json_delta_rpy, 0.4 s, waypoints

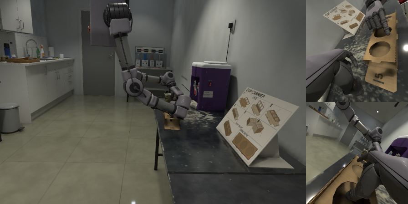R 409 -60 786, -4 43 -90, 17 89 42, 63, tips 15 0 124, 27 111 122, 5 44 74, -11 40 66, -27 38 59. L 523 122 802, 0 -2 -100, -45 89 -1, 18, tips 16 -25 107, 23 -72 110, 5 -44 73, -11 -40 64, -27 -37 58. Base. Camera -81 -1243 1192, 29 93 -25, 96 -28 5

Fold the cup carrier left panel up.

{"right": {"position": {"x": -6.5, "y": 6.1, "z": -14.0}, "rotation": {"roll": -0.6, "pitch": 0.4, "yaw": 0.0}, "thumb": {"thumb_x": -0.6, "thumb_y": -0.3, "thumb_z": 0.0}, "index": {"index_x": 0.4, "index_y": -0.2, "index_z": 0.1}, "middle": {"middle_x": 0.0, "middle_y": -0.1, "middle_z": -0.2}, "ring": {"ring_x": 0.0, "ring_y": 0.6, "ring_z": 0.2}, "little": {"little_x": 0.1, "little_y": -0.3, "little_z": -0.6}}, "left": {"position": {"x": 6.9, "y": 2.1, "z": -32.0}, "rotation": {"roll": 0.3, "pitch": -0.2, "yaw": 0.1}, "grip": 0.26, "thumb": {"thumb_x": -0.1, "thumb_y": 6.0, "thumb_z": 1.0}, "index": {"index_x": 0.2, "index_y": -2.2, "index_z": -0.8}, "middle": {"middle_x": 0.0, "middle_y": 0.0, "middle_z": 2.1}, "ring": {"ring_x": 0.0, "ring_y": 0.0, "ring_z": 2.4}, "little": {"little_x": 0.0, "little_y": 0.0, "little_z": 1.9}}, "base": {"forward": 0.1, "left": 0.0, "turn_left": 0.0}}
